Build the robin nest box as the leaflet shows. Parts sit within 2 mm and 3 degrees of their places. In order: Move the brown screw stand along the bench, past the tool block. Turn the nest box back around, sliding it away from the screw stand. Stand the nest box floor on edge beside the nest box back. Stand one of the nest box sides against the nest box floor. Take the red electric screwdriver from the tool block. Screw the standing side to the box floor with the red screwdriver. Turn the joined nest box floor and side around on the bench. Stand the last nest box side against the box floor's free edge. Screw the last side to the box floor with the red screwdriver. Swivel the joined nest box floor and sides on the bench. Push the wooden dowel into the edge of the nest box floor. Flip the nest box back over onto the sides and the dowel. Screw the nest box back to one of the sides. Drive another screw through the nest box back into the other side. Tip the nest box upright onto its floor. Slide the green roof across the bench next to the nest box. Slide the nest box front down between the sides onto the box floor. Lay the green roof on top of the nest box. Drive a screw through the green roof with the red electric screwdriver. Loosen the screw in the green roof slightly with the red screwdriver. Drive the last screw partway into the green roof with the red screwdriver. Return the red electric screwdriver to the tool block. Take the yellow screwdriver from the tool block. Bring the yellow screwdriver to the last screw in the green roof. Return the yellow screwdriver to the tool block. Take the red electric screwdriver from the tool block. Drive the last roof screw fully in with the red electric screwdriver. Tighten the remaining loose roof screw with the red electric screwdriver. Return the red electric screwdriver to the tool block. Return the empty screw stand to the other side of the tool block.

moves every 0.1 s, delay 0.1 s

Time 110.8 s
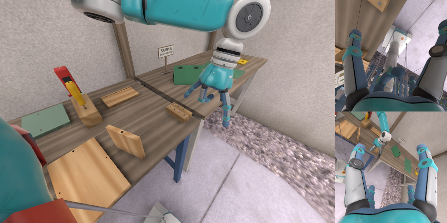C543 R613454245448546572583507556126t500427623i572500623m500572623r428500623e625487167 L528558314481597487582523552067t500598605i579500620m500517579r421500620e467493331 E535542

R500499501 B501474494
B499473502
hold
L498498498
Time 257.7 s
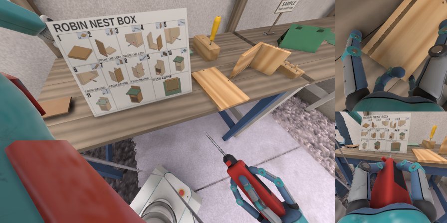C556 R545579254449500586561571536034t500476622i522500622m500523622r474500622e603523173 L406593388537591519581458542068t500598605i579500620m500517579r423500621e393502319 E535555

Rt500539469m499452450r550501449 Li499500500
Lr499500499
Li491500502r506500501
Li486500504r511500503
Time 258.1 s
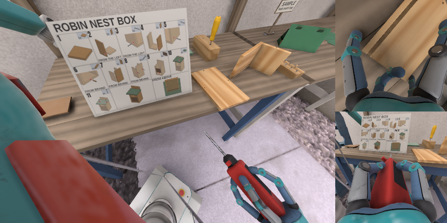C556 R545579254449500586561571536034t500476622i522500622m500523622r474500622e603523173 L406593388537591519581458542068t500598605i577500621m500517579r423500621e393502319 E535555

Li486500504r512500503
Li485500503r515500503
Li483500502r518500503
Li481500502r521500503
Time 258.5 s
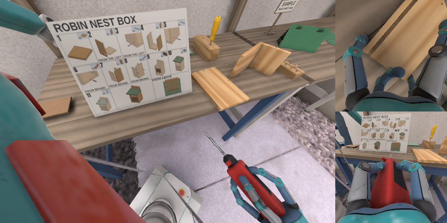C556 R545579254449500586561571536034t500476622i522500622m500523622r474500622e603523173 L406593388537591520581458542068t500598605i564500624m500517579r433500623e393502320 E535555

Li480500502r524500503
Li477500502r527500503
Li476500502
Lt500504496r526500502
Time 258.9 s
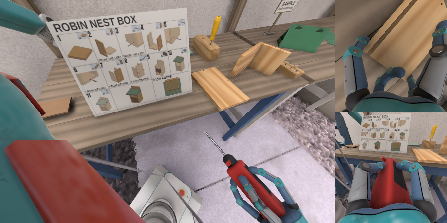C556 R545579254449500586561571536034t500476622i522500622m500523622r474500622e603523173 L406592388537591519581458542065t500596608i563500624m500517579r435500624e393502320 E535555

hold
hold
L498497498
L495491496
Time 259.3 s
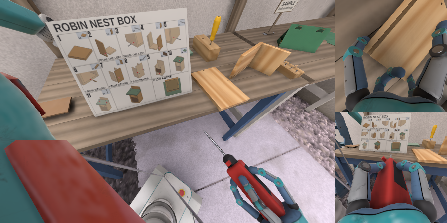C556 R545579254449500586561571536034t500476622i522500622m500523622r474500622e603523173 L406592388537591519581458542065t500596608i563500624m500517579r435500624e392501319 E535555

L493481495
L491472494
L490463494500500501500
L491458495499500501500
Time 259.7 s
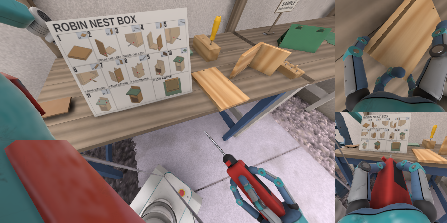C556 R545579254449500586561571536034t500476622i522500622m500523622r474500622e603523173 L403584386537591519581458542066t500596608i563500624m500517579r436500624e383491317 E535555

L495455497499500502500
L500455499498500502500
L506457503498501502500
L513461506499501502500
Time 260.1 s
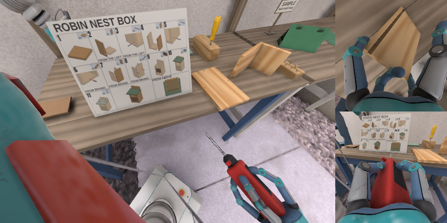C556 R545579254449500586561571536034t500476622i522500622m500523622r474500622e603523173 L401566385534592518582462543066t500596608i563500624m500517579r436500624e378474316 E535555

L520466510498500503500
L525470513497500505500
Ri453501451m499452450 L527474514497500506500
Ri453501451m499452450 L525476514497500507500
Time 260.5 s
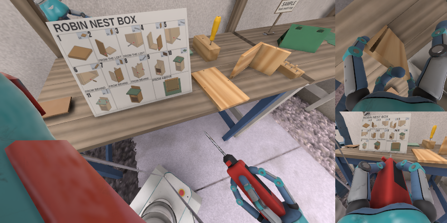C556 R545579254449500586561571536034t500476622i522500622m500523622r474500622e603523173 L410552390528595514584468543066t500596608i563500624m500517579r436500624e381468320 E535555

Ri453501451m499452450 L520478510496500507500
Ri453501451m499452450r550501449 L514478507497500506500
Ri453501451m499452450r550501449 L507482503498500504500
Ri453501451m499452450r550501449 L502486501
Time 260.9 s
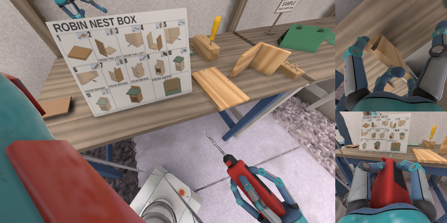C556 R545579254449500586561571536034t500476622i522500622m500523622r474500622e603523172 L418544394519598510587478544066t500596608i563500624m500517579r436500624e385467324 E535555

Ri453501451m499452450r550501449 L500492499
Ri453501451m499452450r550501449 L500496499
Ri453501451m499452450r550501449
Ri453501451m499452450r550501449
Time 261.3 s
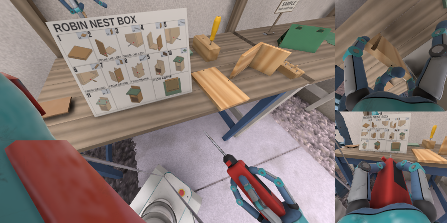C556 R545579254449500586561571536034t500476622i522500622m500523622r474500622e603523173 L418541394518598510587480544066t500596608i563500624m500517579r436500624e385466324 E535555

Ri453501451m499452450r550501449
Ri453501451m499452450r550501449
Ri453501451m499452450r550501449
Ri453501451m499452450r550501449
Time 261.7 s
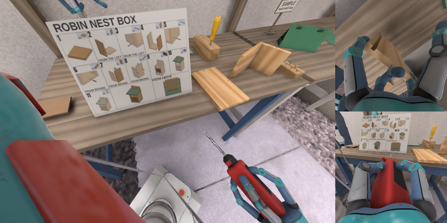C556 R545579254449500586561571536034t500476622i522500622m500523622r474500622e603523173 L418541394518598510587479544066t500596608i563500624m500517579r436500624e385466324 E535555

Ri453501451m499452450r550501449
Ri453501451m499452450r550501449 L499498498
Ri453501451m499452450r550501449
Ri453501451m499452450r550501449
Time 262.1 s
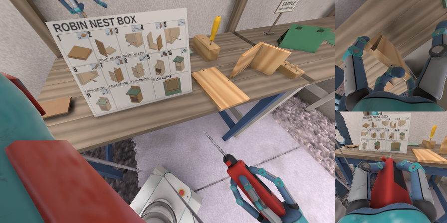C556 R545579254449500586561571536034t500476622i522500622m500523622r474500622e603523173 L418541394518598509587479544066t500596608i563500624m500517579r436500624e385466324 E535555

Ri453501451m499452450r550501449 L499498500500501500500
Ri453501451m499452450r550501449 L498498499500502500500
Ri453501451m499452450r550501449 L496498497500505501500
Ri453501451m499452450r550501449 L493498496500509501500
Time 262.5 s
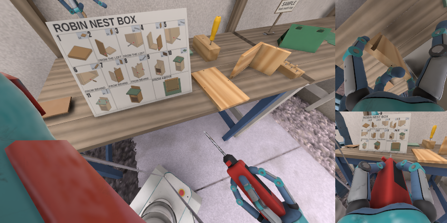C556 R545579254449500586561571536034t500476622i522500622m500523622r474500622e603523172 L418541393518598509588480542066t500596608i563500624m500517579r436500624e385466323 E535555

Ri453501451m499452450r550501449 L490497495500513501500
Ri453501451m499452450r550501449 L488497494501515502500
Ri453501451m499452450r550501449 L487497494501516502500
Ri453501451m499452450r550501449 L486498493500517502500
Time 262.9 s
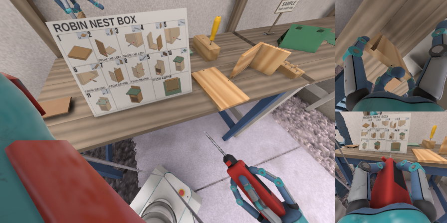C556 R545579254449500586561571536034t500476622i522500622m500523622r474500622e603523173 L413541391517598506595482524066t500596608i563500624m500517579r436500624e384465322 E535555

Ri453501451m499452450r550501449 L486497494500518502500e499494498
Ri453501451m499452450r550501449 L487498494500517502500
Ri453501451m499452450r550501449 L487497494501517502500
Ri453501451m499452450r550501449 L487498493501517502500
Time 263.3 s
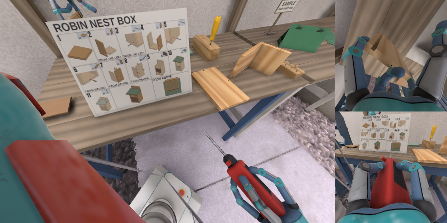C556 R545579254449500586561571536034t500476622i522500622m500523622r474500622e603523173 L408541389516599502599484499066t500596608i563500624m500517579r436500624e383463321 E535555

Ri453501451m499452450r550501449 L487498493500517502500
Ri453501451m499452450r550501449 L487500493500517502500
Ri453501451m499452450r550501449 L487501494500517502500
Ri453501451m499452450r550501449 L487501494500517502500
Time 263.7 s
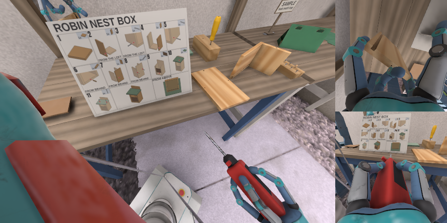C556 R545579254449500586561571536034t500476622i522500622m500523622r474500622e603523173 L402541386513599499596487474066t500596608i563500624m500517579r436500624e381462320 E535555

Ri453501451m499452450r550501449 L487502493501517502500
Ri453501451m499452450r550501449 L487501493501518502500
Ri453501451m499452450r550501449 L487501494500518502500
Ri453501451m499452450r550501449 L487501494500517503500
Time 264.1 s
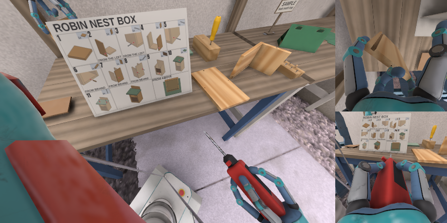C556 R545579254449500586561571536034t500476622i522500622m500523622r474500622e603523173 L397542384509599497586490449066t500596608i563500624m500517579r436500624e380462319 E535555

Ri453501451m499452450r550501449 L488503494501516502500
Ri453501451m499452450r550501449 L489504494501515502500
Ri453501451m499452450r550501449 L491505495500512501500
Ri453501451m499452450r550501449 L493506497500509501500
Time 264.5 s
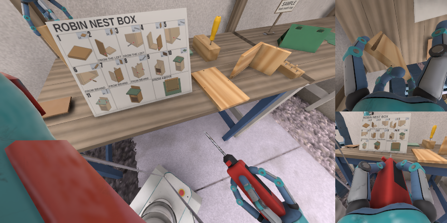C556 R545579254449500586561571536034t500476622i522500622m500523622r474500622e603523173 L392545382505600496572493431066t500596608i563500624m500517579r436500624e379462318 E535555

Ri453501451m499452450r550501449 L496506498500505501500
Ri453501451m499452450r550501449 L498505498
Ri453501451m499452450r550501449 L499502499500501500500
Ri453501451m499452450r550501449
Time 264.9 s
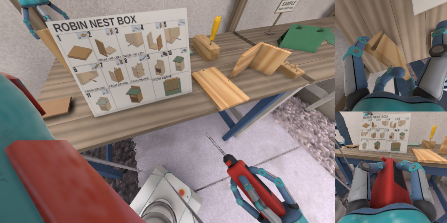C556 R545579254449500586561571536034t500476622i522500622m500523622r474500622e603523173 L390548381504600495567494426066t500596608i563500624m500517579r436500624e379463318 E535555

Ri453501451m499452450r550501449 L500498500
Ri453501451m499452450r550501449
Ri453501451m499452450r550501449
Ri453501451m499452450r550501449 L500499499
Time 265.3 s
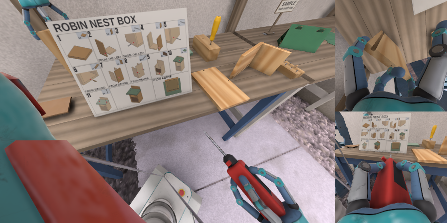C556 R545579254449500586561571536034t500476622i522500622m500523622r474500622e603523173 L390548381504600495567494426066t500596608i563500624m500517579r436500624e379463318 E535555

Ri453501451m499452450r550501449 L500501499
Ri453501451m499452450r550501449 L500503499
Ri453501451m499452450r550501449 L499503500
Ri453501451m499452450r550501449 L499503500
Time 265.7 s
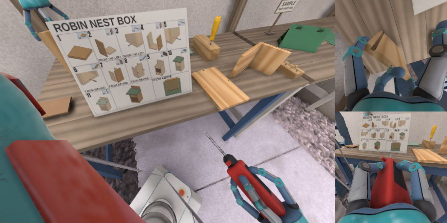C556 R545579254449500586561571536034t500476622i522500622m500523622r474500622e603523173 L390549381504600495567494426066t500596608i563500624m500517579r436500624e380464318 E535555

Ri453501451m499452450r550501449 L500503499
Ri453501451m499452450r550501449 L500503499
Ri453501451m499452450r550501449 L500503499
Ri453501451m499452450r550501449 L500498499
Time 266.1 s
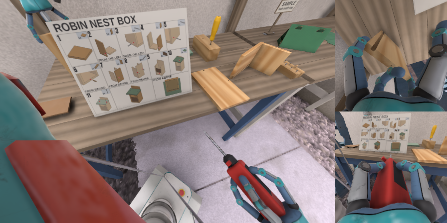C556 R545579254449500586561571536034t500476622i522500622m500523622r474500622e603523173 L390551381504600496567494426066t500597608i564500624m500517579r436500624e380466319 E535555

Ri453501451m499452450r550501449
Ri453501451m499452450r550501449
Ri453501451m499452450r550501449
Ri453501451m499452450r550501449
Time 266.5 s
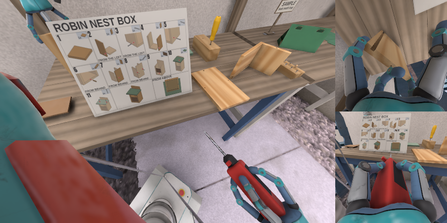C556 R545579254449500586561571536034t500476622i522500622m500523622r474500622e603523173 L390551381504600495567494426066t500597607i564500624m500517579r436500624e380465319 E535555

Ri453501451m499452450r550501449
Ri453501451m499452450r550501449 Li492500503r509500503
Ri453501451m499452450r550501449 Li509500499r491500499
Ri453501451m499452450r550501449 Li510500498r490500498
Ri453501451m499452450r550501449 L499499500i513500496r488500496
Ri453501451m499452450r550501449 Li512500495r488500495
Ri453501451m499452450r550501449 Li507500497r493500497
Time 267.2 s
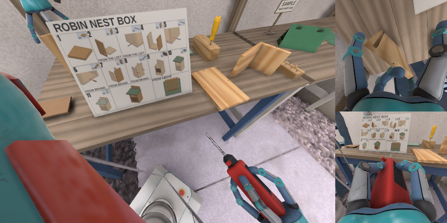C556 R545579254449500586561571536034t500476622i522500622m500523622r474500622e603523173 L390551381504600495567494426066t500597607i577500621m500517579r423500621e380465319 E535555

Ri453501451m499452450r550501449 Li502500499r497500499
Ri453501451m499452450r550501449 L500499499r501500500
Ri453501451m499452450r550501449
Ri453501451m499452450r550501449
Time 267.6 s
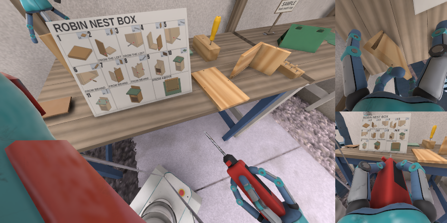C556 R545579254449500586561571536034t500476622i522500622m500523622r474500622e603523173 L390551381504600495567494426066t500597607i579500620m500517579r421500620e380465319 E535555

Ri453501451m499452450r550501449
Ri453501451m499452450r550501449
Ri453501451m499452450r550501449
Ri453501451m499452450r550501449
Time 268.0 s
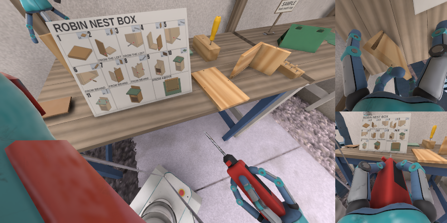C556 R545579254449500586561571536034t500476622i522500622m500523622r474500622e603523173 L390551381504600495567494426066t500597607i579500620m500517579r421500620e380465319 E535555

Ri453501451m499452450r550501449
Ri453501451m499452450r550501449
Ri453501451m499452450r550501449 L500496500
Ri453501451m499452450r550501449 L500491500
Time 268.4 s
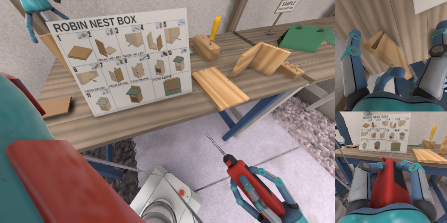C556 R545579254449500586561571536034t500476622i522500622m500523622r474500622e603523173 L390550381504600495567494426066t500597607i579500620m500517579r421500620e380465319 E535555

Ri453501451m499452450r550501449 L500484499
Ri453501451m499452450r550501449 L500478499
Ri453501451m499452450r550501449 L499475499
Ri453501451m499452450r550501449 L500475499
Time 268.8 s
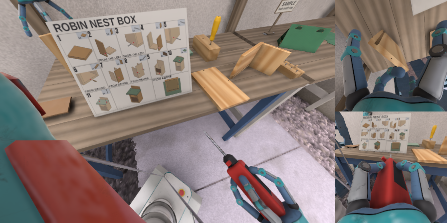C556 R545579254449500586561571536034t500476622i522500622m500523622r474500622e603523173 L390542381504600496567494426066t500597607i579500620m500517579r421500620e379460317 E535555

Ri453501451m499452450r550501449 L500479500
Ri453501451m499452450r550501449 L500484500
Ri453501451m499452450r550501449 L500491500
Ri453501451m499452450r550501449
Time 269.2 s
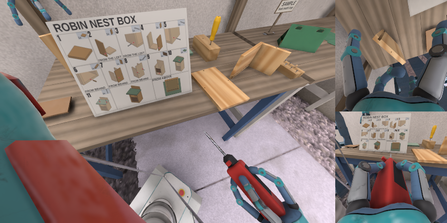C556 R545579254449500586561571536034t500476622i522500622m500523622r474500622e603523173 L390536381504600496567494426066t500597607i579500620m500517579r421500620e378456316 E535555

Ri453501451m499452450r550501449
Ri453501451m499452450r550501449 L499499499
Ri453501451m499452450r550501449
Ri453501451m499452450r550501449
Ri453501451m499452450r550501449 Le497507498
Ri453501451m499452450r550501449 Le496511498
Ri453501451m499452450r550501449 Le496512498
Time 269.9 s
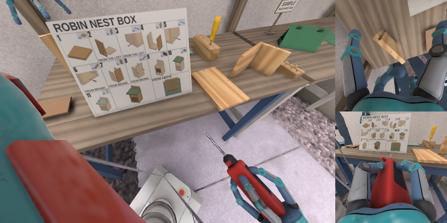C556 R545579254449500586561571536034t500476622i522500622m500523622r474500622e603523173 L390536381504600495567494426066t500597607i579500620m500517579r421500620e377458316 E535555

Ri453501451m499452450r550501449 L500499500e496513497
Ri453501451m499452450r550501449 Le496514497
Ri453501451m499452450r550501449 Le496517497
Ri453501451m499452450r550501449 Le496519497
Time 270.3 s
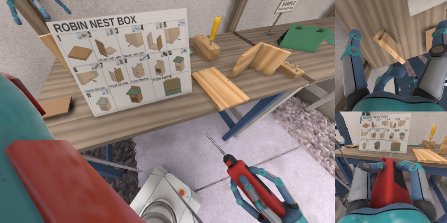C556 R545579254449500586561571536034t500476622i522500622m500523622r474500622e603523173 L390536381504600495567494426066t500597607i579500620m500517579r421500620e376464314 E535555

Ri453501451m499452450r550501449e500500499 Le497520496
Ri453501451m499452450r550501449 Le498522497
Ri453501451m499452450r550501449 Le499525496
Ri453501451m499452450r550501449 Le501525498
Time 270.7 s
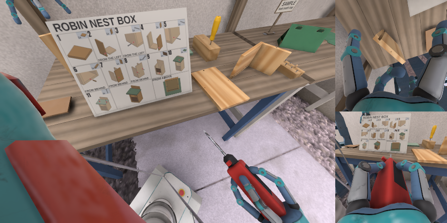C556 R545579254449500586561571536034t500476622i522500622m500523622r474500622e603523172 L390536381505600496567494426066t500597607i579500620m500517579r421500620e375474313 E535555

Ri453501451m499452450r550501449 Le501519497
Ri453501451m499452450r550501449
Ri453501451m499452450r550501449
Ri453501451m499452450r550501449 L500498499
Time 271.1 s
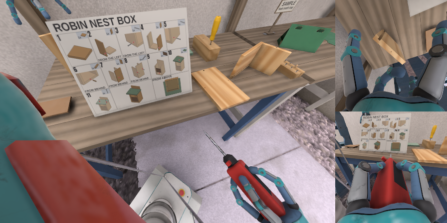C556 R545579254449500586561571536034t500476622i522500622m500523622r474500622e603523172 L390535381504600496567494426066t500597607i579500620m500517579r421500620e375478312 E535555

Ri453501451m499452450r550501449
Ri453501451m499452450r550501449
Ri453501451m499452450r550501449 L498499499501501500500t500475514i485500503m500475533r515500503
Ri453501451m499452450r550501449 L495498497502502499500t500463516i481500503m500446544r519500503
Ri453501451m499452450r550501449 L491498494505503498500t500465513i483500502r517500502
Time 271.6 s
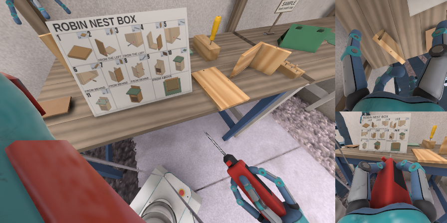C556 R545579254449500586561571536034t500476622i522500622m500523622r474500622e603523172 L389535381505600496566494425062t500586615i572500622m500510596r429500622e374478311 E535555

Ri453501451m499452450r550501449 L486497490508505497500i487500501r514500501
Ri453501451m499452450r550501449 L481498487510507496500t500492500i487500500r513500500
Ri453501451m499452450r550501449 L478498485512509494500t500496500i488500500r513500500
Ri453501451m499452450 L477499484514510494500t500490499i488500500r512500500
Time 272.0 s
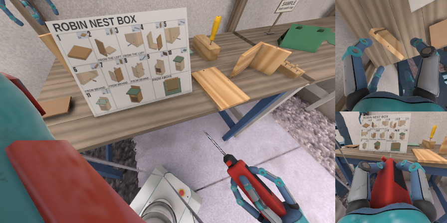C556 R545579254449500586561571536034t500476622i522500622m500523622r474500622e603523172 L384535378509599506561499421079t500558624i556500623m500466623r445500623e368477303 E535555

Ri453501451m499452450 L479501484514510494500t500486500i488500500r512500500
Ri453501451m499452450 L482505486514510494500t500486500i488500500r511500500
Ri453501451m499452450 L485508487514510494500t500490500i495500500r505500500
Ri453501451m499452450 L487510488515509495500t500495500i495500500r504500500
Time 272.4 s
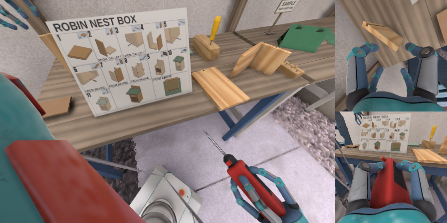C556 R545579254449500586561571536034t500476622i522500622m500523622r474500622e603523172 L375536372522594526548513413066t500543623i540500623m500464623r460500623e360485284 E535555

Ri453501451m499452450 L488510488515509495500t500495500
Ri453501451m499452450 L488511488514510494500t500496499i493500499m500506499r507500499
Ri453501451m499452450 L489512488514510494500t500485496i479500494m500521494r522500494
Ri453501451m499452450 L491513490514510494500t500495499i493500499m500506499r506500499
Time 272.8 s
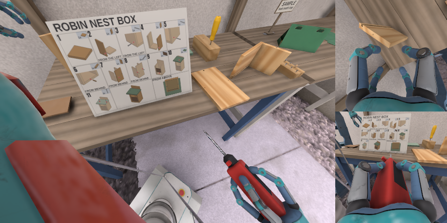C556 R545579255449500586561571536034t500476622i522500622m500523622r474500622e603523173 L370540368533586540538526411060t500538623i537500623m500465623r463500623e360493275 E535555

Ri453501451m499452450 L494515491515510494500t500502501i505500501m500493501r494500501
Ri453501451m499452450 L497517493515510494500m500487503r488500503
Ri453501451m499452450 L500519495514510495500
Ri453501451m499452450 L503521498514510495500
